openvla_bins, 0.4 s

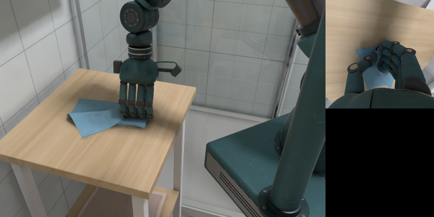R -63 2 877, -3 91 41, -17 40 -90, 14, tips 0 -16 144, 35 15 146, 12 16 147, -12 16 147, -35 16 146. Camera 543, -1 -81 -59

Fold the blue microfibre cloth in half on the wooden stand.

128 125 125 127 127 128 39 128 128 127 128 130 128 128 129 128 128 129 128 128 129 128
